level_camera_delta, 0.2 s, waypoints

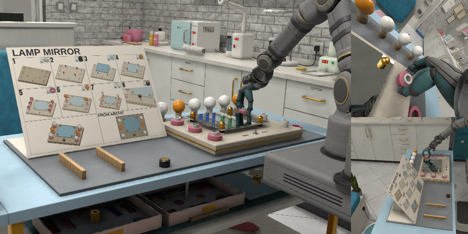R 256 339 1500, 0 100 1, -35 0 94, 38, tips 13 11 104, 20 62 106, 5 62 106. Base. Camera 1234, 1 24 97, 100 -4 0

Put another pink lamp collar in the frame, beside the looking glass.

R500490500500500500509t500495500i500507500m500507500 B500500500
